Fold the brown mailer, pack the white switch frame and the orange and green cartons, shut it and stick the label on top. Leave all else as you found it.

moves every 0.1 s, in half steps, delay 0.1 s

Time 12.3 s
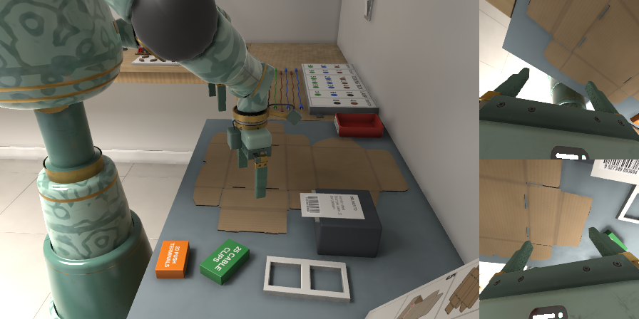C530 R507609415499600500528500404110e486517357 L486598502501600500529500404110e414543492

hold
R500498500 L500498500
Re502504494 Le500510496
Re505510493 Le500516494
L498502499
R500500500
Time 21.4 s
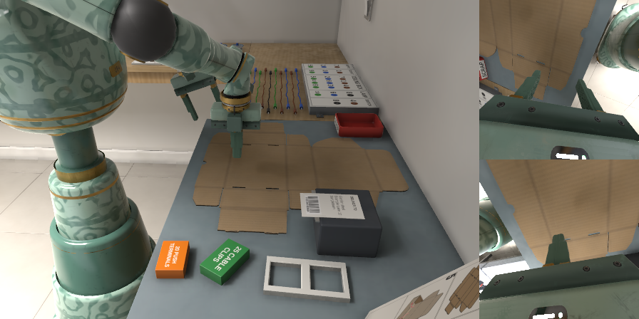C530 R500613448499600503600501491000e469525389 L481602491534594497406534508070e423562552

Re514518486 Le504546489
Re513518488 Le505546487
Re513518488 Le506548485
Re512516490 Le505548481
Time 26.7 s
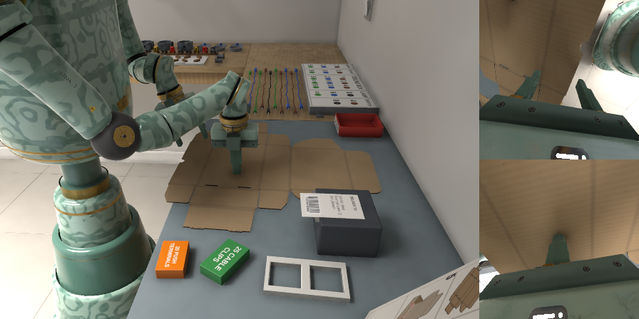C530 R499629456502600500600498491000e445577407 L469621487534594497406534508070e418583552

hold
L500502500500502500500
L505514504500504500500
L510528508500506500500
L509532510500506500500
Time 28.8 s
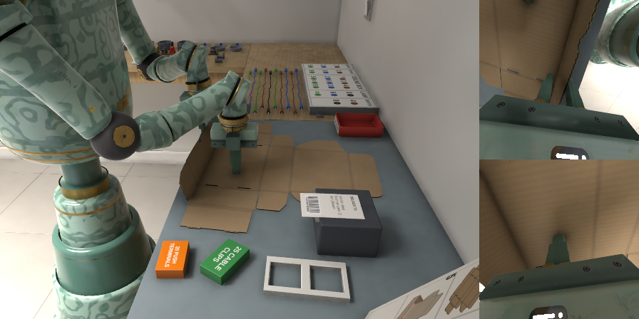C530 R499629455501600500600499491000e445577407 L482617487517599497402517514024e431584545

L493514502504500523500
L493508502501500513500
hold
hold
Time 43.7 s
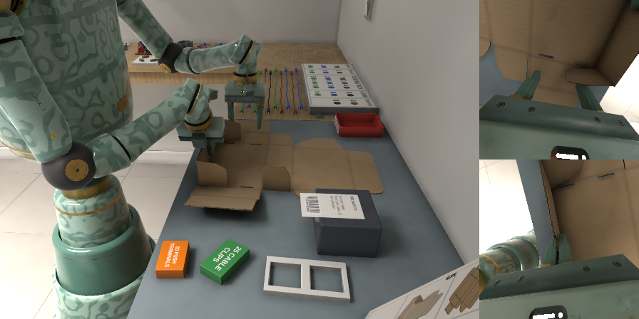C530 R480623471507588547599499487003e425587396 L506617500500600500401500513070e449577542

L482500452
L472498455500498500500e491512473
L465498463
L462500475
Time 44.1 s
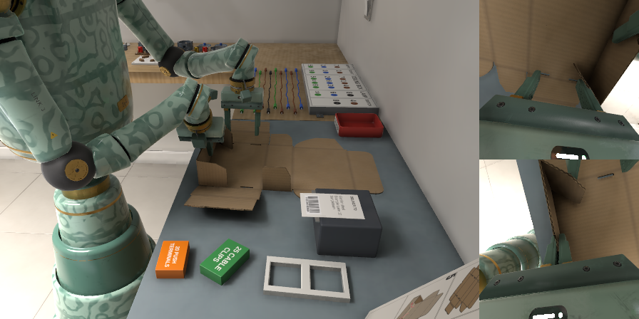C530 R480623471507588547599499487003e425587396 L503617490500600500401500513070e450579536

L473500488
L487500495
L512500509
L542500531
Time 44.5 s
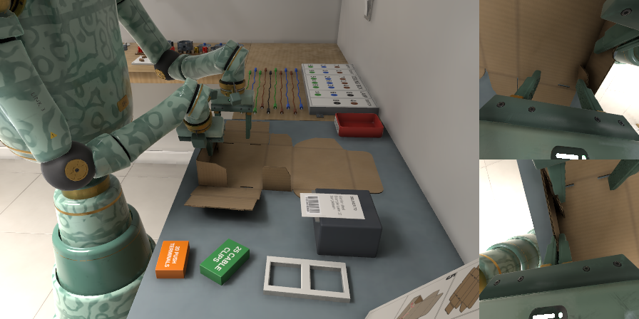C530 R480623471506588547599499488003e425587396 L498617486500600500401500512069e447580535

L551500553
L536500569
L524498578496500500482e490492543
L522498579487500501500e484494548
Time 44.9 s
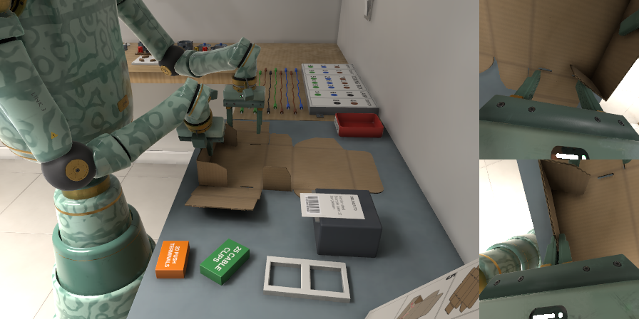C530 R480623471506588547599499488003e425586396 L506617496500600500401500512070e450577540

R498498499502500501500 L535498573480500501465e493488540
R498494499506500500500 L553498563478500502500e512484524
R499490497509500499500 L570496546480500503481e533478502
R499490497511500500500 L580496530480500503500e551474485
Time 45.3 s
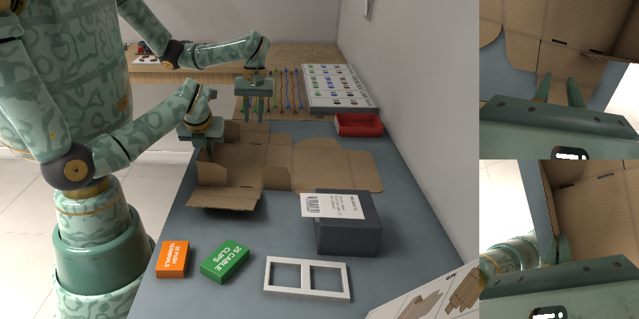C530 R480622471507588548599499488003e424587395 L514617512498599487401500512030e449575548

R499490497511500500500 L577506516478500502489
R499492497509500499500 L563530502478500502500
R501492498506500500500 L541546494480500501500
R500496500 L517552489485500501500
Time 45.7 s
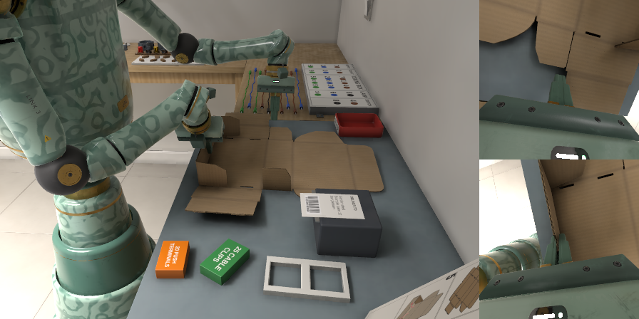C530 R479620471507584553599499488003e423587393 L530619516495595470401499513000e460569543

L502542484490498498500
L497520480
R497502501499500502500 L495500479
R499504502497500501500 L496492482
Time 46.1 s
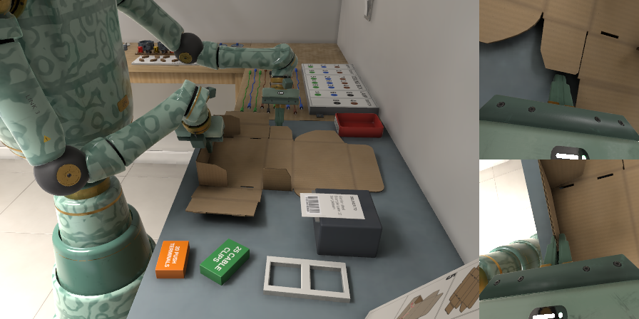C530 R480620471507584554599499488003e423587393 L532627514496593463401500512000e462569539

R501508503495500502500 L499482487
R501508503493500502500e503500516 L498478489
R499508504493500502500 L496476482
R499508504493500502500 L495478474
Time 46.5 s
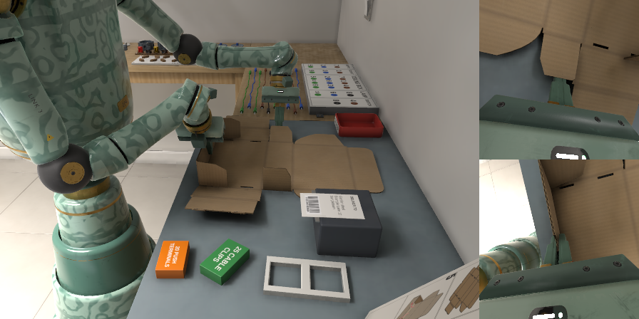C530 R480621471507586550599499487003e424587395 L532624511496593463401501512000e462570539

R499506502496498500500 L494476466504502501500
L494476459511502500500
L494478453520500497500
L493482446527500495500
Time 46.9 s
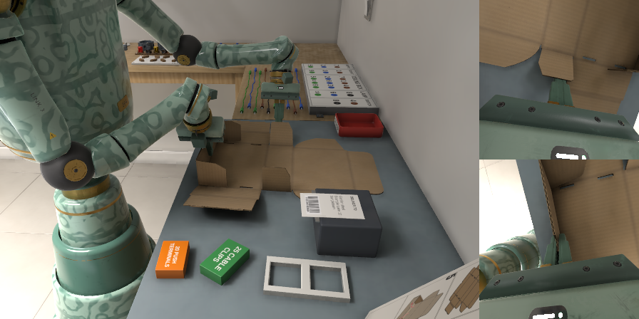C530 R480622471507588547599499487003e424587397 L531619504496594467401500513000e462570537

L493492446532500495500
L494504448534500496500
L493514455529500496500
L494524459522500498500
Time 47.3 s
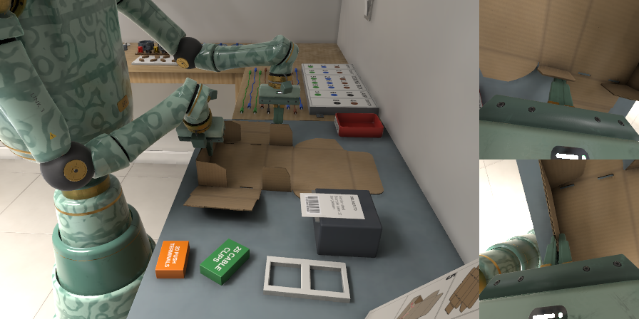C530 R480623471507588547599499487003e424587397 L529618493499599489401500512000e464570529

R499500502 L495530468513500499500
L496530477
L498524489
hold
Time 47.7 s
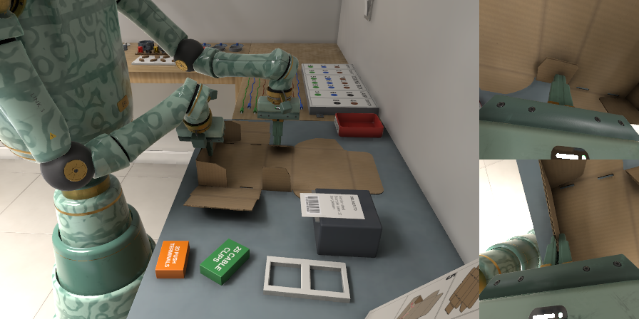C530 R480623471507588547599499487003e424587397 L528624486500600500401500512000e465570522

hold
hold
L498500499
hold
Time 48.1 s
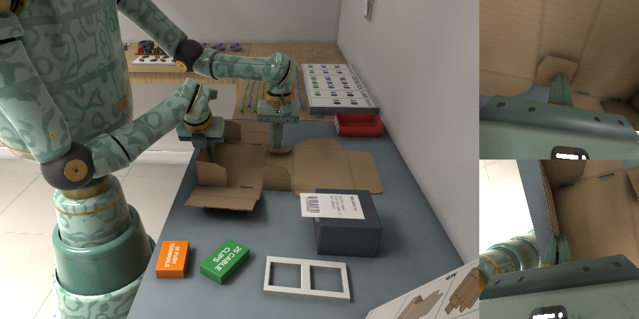C530 R480623471507588547599499487003e424587397 L528625485500600500401500512000e465570521

L502486505500502500518
L508464514
L512454530500502500540
L511462551
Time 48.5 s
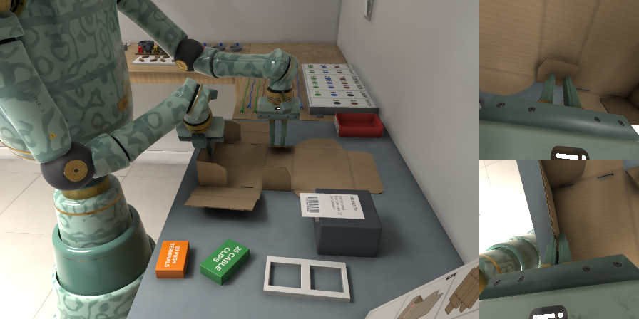C530 R480623471507588547599499488003e424587397 L529622486500600500401500513018e466569522

L510482559500500500540
L513504552500500500540
R498502499 L511516532500500500514
R498508499 L505518510
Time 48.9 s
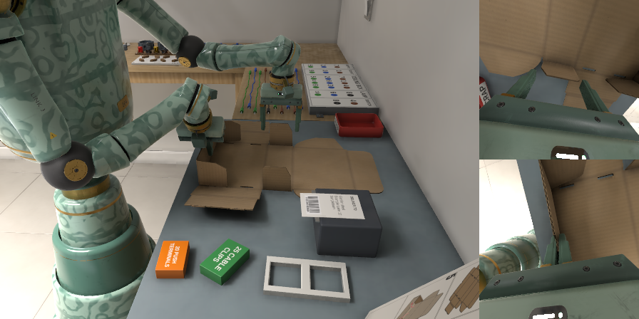C530 R480622471507588547599499488003e424587397 L531618498500600500401500514086e466568529

R500512500 L499518491
R500516500 L496516477
R500520500 L497510473
L497504473
